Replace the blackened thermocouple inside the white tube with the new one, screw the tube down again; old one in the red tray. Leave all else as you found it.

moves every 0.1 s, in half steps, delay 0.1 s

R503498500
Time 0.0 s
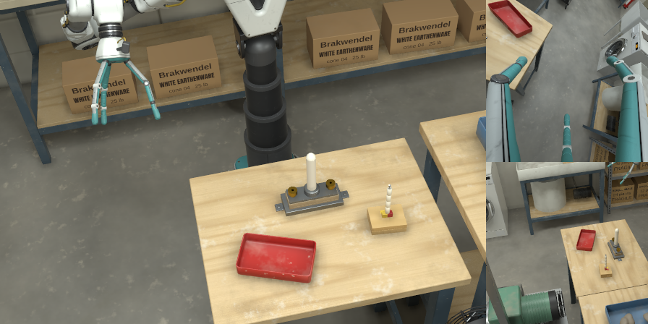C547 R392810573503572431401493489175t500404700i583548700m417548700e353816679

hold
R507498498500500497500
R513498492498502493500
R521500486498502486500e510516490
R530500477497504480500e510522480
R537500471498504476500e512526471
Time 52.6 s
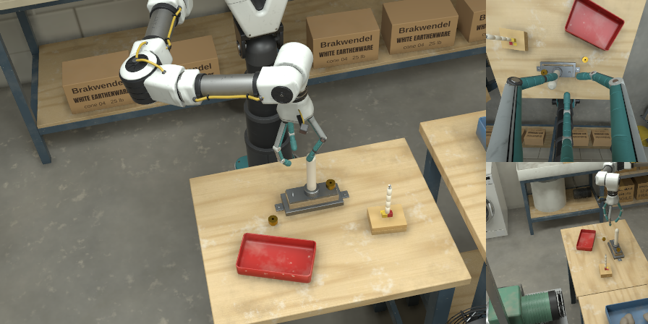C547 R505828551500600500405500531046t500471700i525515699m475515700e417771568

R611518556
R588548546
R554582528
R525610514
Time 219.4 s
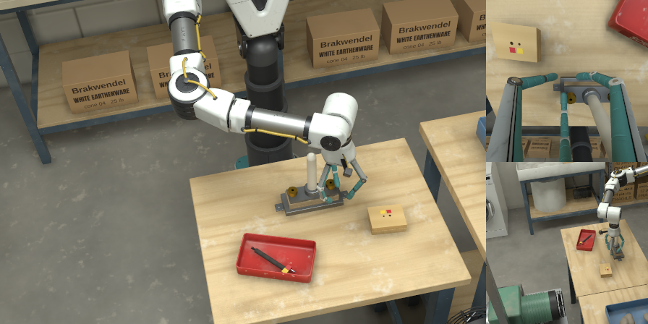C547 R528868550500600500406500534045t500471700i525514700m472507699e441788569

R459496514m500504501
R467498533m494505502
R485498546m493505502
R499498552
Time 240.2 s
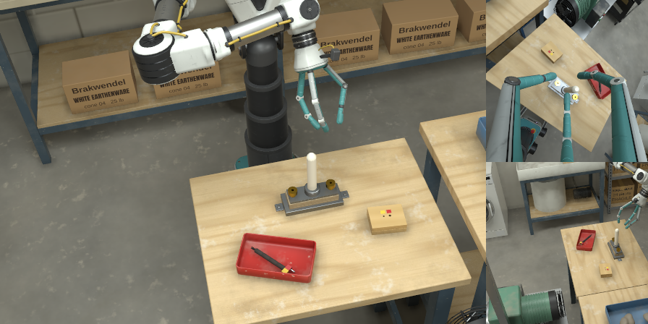C547 R522819567522582447407501463050t500468699i528515699m473516700e427756566

R502498504
hold
hold
hold
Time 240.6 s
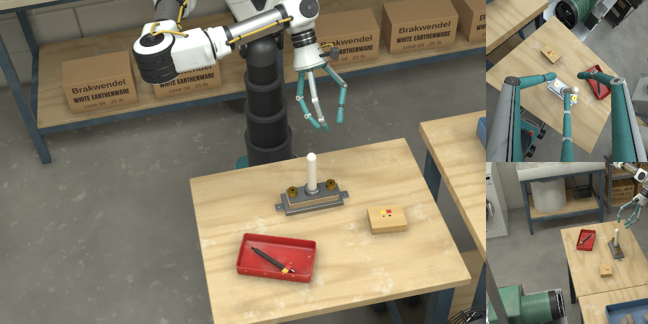C547 R522818567522582446407500463050t500468699i528515699m473516700e427756567

hold
hold
hold
hold
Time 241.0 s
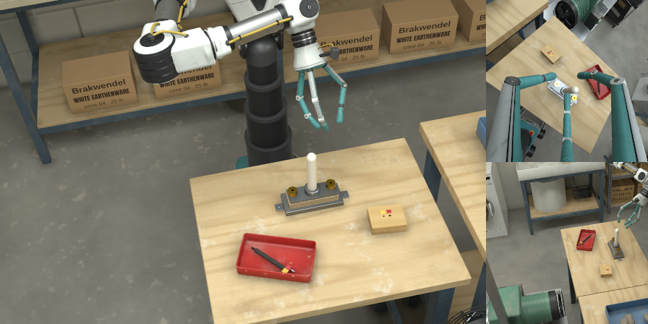C547 R522818567522582446407500463050t500468699i528515699m473516700e427756567

hold
hold
hold
hold
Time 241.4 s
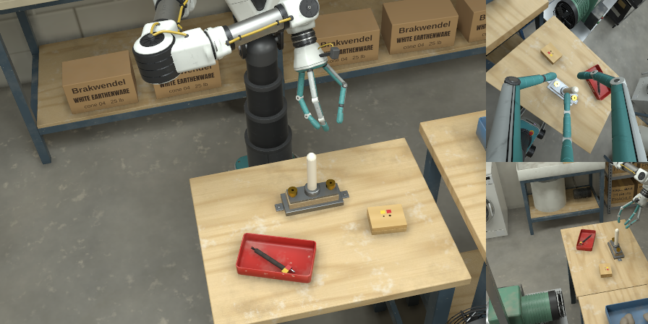C547 R522818567522582447407500463050t500468699i528515699m473516700e427756566

done
